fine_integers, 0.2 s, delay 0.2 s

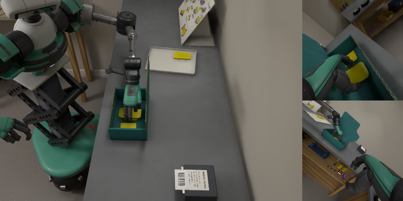R 361 -424 167, 20 15 -97, 80 54 25, 48, tips 15 15 124, 24 78 125, 6 78 125, -10 40 66, -22 39 59. L 567 -38 26, 0 0 -100, -46 89 0, 53, tips 15 -12 124, 24 -80 125, 6 -80 125, -10 -43 56, -22 -42 51. Base. Camera 1050 -687 973, -34 59 -73, 87 49 -1
36087,-42387,16712,14104,26661,3483,4804,1528,1485,12430,2388,7779,12508,612,7799,12547,-984,4018,6634,-2156,3948,5928,56658,-3847,2596,-7488,30506,3,5298,1480,-1177,12423,2402,-7961,12504,648,-7988,12457,-1012,-4300,5594,-2182,-4208,5111,0,0,0

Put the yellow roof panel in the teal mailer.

36150,-42366,16688,14108,26667,3476,4846,1534,1494,12432,2385,7783,12505,634,7750,12528,-987,4021,6616,-2105,3923,5927,56627,-3787,2435,-7499,30532,50,5344,1479,-1057,12425,2404,-8062,12503,649,-8091,12458,-1019,-4265,5594,-2139,-4190,5125,14,10,1
